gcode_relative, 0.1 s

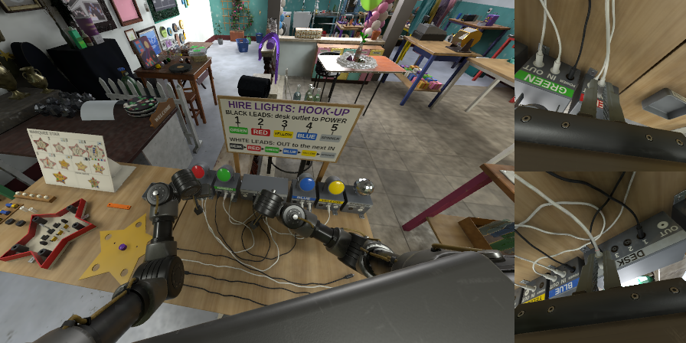R 480 -148 117, 43 -19 -88, 59 80 11, 10. L 588 136 119, 34 -3 -94, 6 100 -1, 10. Base. Camera 127 -17 769, 65 -14 -75, -21 -98 0

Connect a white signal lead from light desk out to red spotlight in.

T1 G91 G1 X10.9 Y21.8 Z-0.1 A-0.2 B0.3 C3.1 S0.4
T2 G91 G1 X7.2 Y10.5 Z-0.1 A-0.2 B0.0 C-3.4 S0.3
